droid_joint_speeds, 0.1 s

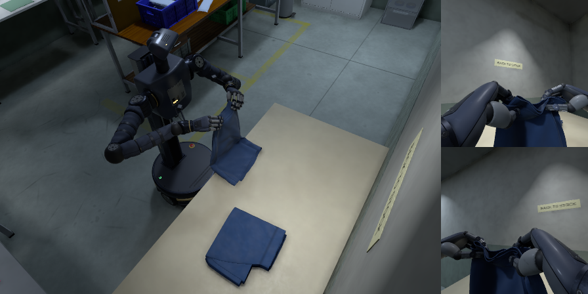R joints 96 67 -100 139 -16 -33 142, 475 -65 1100, 39 82 -43, 74 0 68, 1, tips 15 44 122, 20 61 126, 3 58 125, -12 53 122, -27 55 109. L joints 31 36 -25 139 31 -46 64, 474 41 1099, 39 -82 -42, -74 0 -67, 0, tips 16 -44 122, 20 -60 126, 4 -58 125, -12 -53 122, -28 -54 109. Torso joints 617. Base. Camera 1153 -858 2147, -42 48 -77, 80 59 -7

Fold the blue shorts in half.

[0.47, -0.10, -0.18, -0.20, 0.53, 0.17, -0.05, 0.99, 0.000, 0.000, 0.000, 0.000, 0.000, 0.000, 0.000, 0.000, 0.000, 0.000, 0.000, 0.000, 0.000, 0.000, 0.000, 0.41, -0.03, -0.03, -0.20, 0.29, -0.26, 0.07, 1.00, 0.000, 0.000, 0.000, 0.000, 0.000, 0.000, 0.000, 0.000, 0.000, 0.000, 0.000, 0.000, 0.000, 0.000, 0.000, -0.001, 0.000, 0.000, 0.00]
